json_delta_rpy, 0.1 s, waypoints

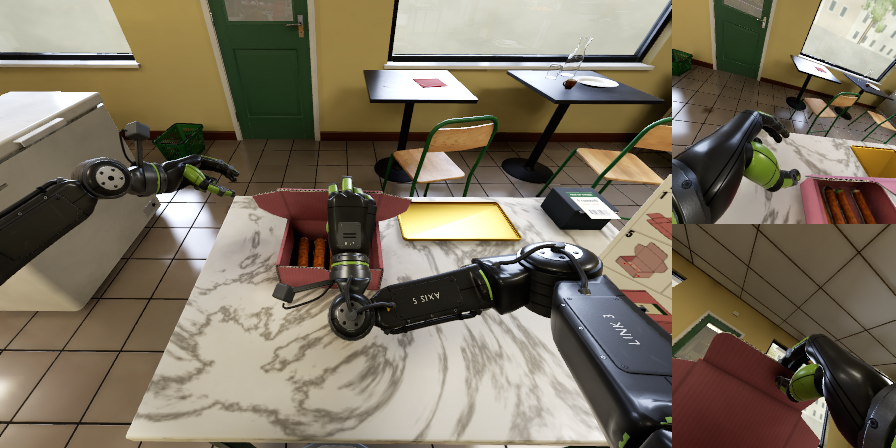R 506 2 247, 98 3 -19, 19 -1 98, 0, tips 14 40 123, 24 53 125, 4 53 125, -10 43 56, -22 42 51. L 606 249 195, 15 -81 -57, -98 -19 1, 52, tips 15 -13 125, 24 -80 126, 6 -80 125, -10 -40 66, -22 -39 60. Base. Camera 104 3 548, 72 1 -69, 1 -100 0

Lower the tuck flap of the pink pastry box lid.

{"right": {"position": {"x": 3.7, "y": -1.1, "z": -20.9}, "rotation": {"roll": -0.3, "pitch": -3.7, "yaw": -0.1}, "thumb": {"thumb_x": 4.3, "thumb_y": 26.5, "thumb_z": -12.9}, "index": {"index_x": -3.5, "index_y": -12.3, "index_z": -5.7}, "middle": {"middle_x": 1.0, "middle_y": -15.4, "middle_z": -9.1}, "ring": {"ring_x": -0.1, "ring_y": 0.2, "ring_z": -0.2}, "little": {"little_x": 1.5, "little_y": -1.6, "little_z": 1.7}}, "left": {"position": {"x": 0.7, "y": 0.0, "z": -0.3}, "rotation": {"roll": 0.0, "pitch": 0.1, "yaw": 0.0}, "thumb": {"thumb_x": 0.0, "thumb_y": 0.1, "thumb_z": 0.0}, "index": {"index_x": 0.0, "index_y": -0.1, "index_z": 0.0}, "middle": {"middle_x": 0.0, "middle_y": -0.3, "middle_z": 0.7}, "ring": {"ring_x": 0.0, "ring_y": -0.1, "ring_z": 0.0}, "little": {"little_x": 0.2, "little_y": 0.1, "little_z": 0.0}}, "base": {"forward": -0.1, "left": 0.0, "turn_left": 0.0}}
